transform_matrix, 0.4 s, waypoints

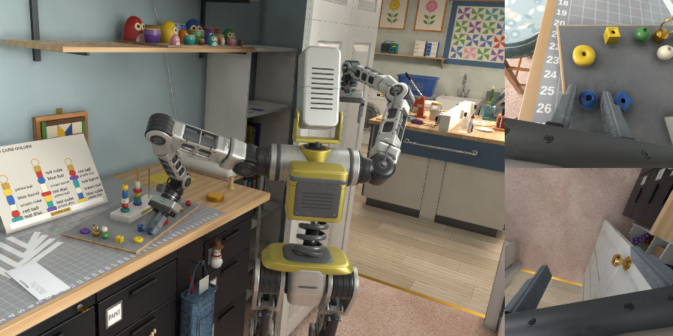R 471 -172 394, 0 0 -100, 0 100 0, 110. L 52 541 29, -53 41 -74, 61 79 0, 34. Base. Camera -1425 215 719, 96 -1 -29, 1 -100 7
right matrix: -1.000 0.001 0.001 0.471 0.001 1.000 0.000 -0.172 -0.001 0.000 -1.000 0.394; gripper: 0.110
left matrix: -0.587 0.611 -0.532 0.052 0.450 0.792 0.413 0.541 0.673 0.003 -0.740 0.029; gripper: 0.034
base: 0.000 0.000 0.000

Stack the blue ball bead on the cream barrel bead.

right matrix: -1.000 0.001 0.000 0.471 0.001 1.000 0.000 -0.172 0.000 0.000 -1.000 0.394
left matrix: -0.588 0.611 -0.531 0.053 0.456 0.792 0.407 0.541 0.668 -0.003 -0.744 0.030; gripper: 0.000
